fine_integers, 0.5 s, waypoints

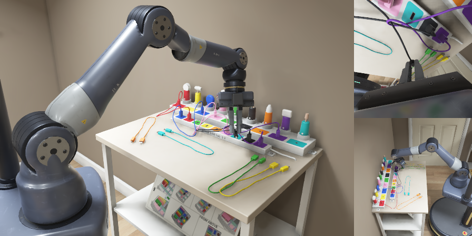R 604 126 87, -10 -36 -93, 96 -27 0, 11. Base. Camera 151 -653 481, 29 88 -37, 95 -31 0
60377,12601,8688,22928,17339,-4508,1071,0,0,0

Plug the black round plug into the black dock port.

60551,17856,11347,24872,19285,168,0,-7,9,1
